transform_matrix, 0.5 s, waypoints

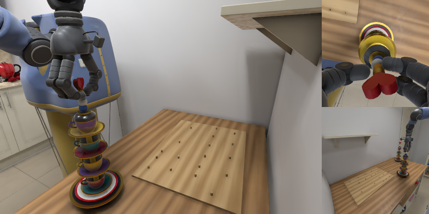R 527 -346 340, 0 0 -100, 22 -98 0, 15, tips 0 -19 159, 15 18 160, -15 18 160. Base. Camera 954 -622 475, -50 79 -35, 85 53 -1
matrix: 0.977 0.215 0.001 0.527 0.215 -0.977 -0.001 -0.346 0.001 0.002 -1.000 0.340; gripper: 0.015; thumb: 0.000 -0.019 0.159; index: 0.015 0.018 0.160; middle: -0.015 0.018 0.160
base: 0.000 0.000 0.000

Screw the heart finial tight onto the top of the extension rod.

matrix: 0.596 0.803 0.001 0.524 0.803 -0.596 0.001 -0.348 0.001 0.000 -1.000 0.340; gripper: 0.007; thumb: 0.000 -0.015 0.159; index: 0.015 0.014 0.160; middle: -0.015 0.014 0.160
base: 0.000 0.000 0.001
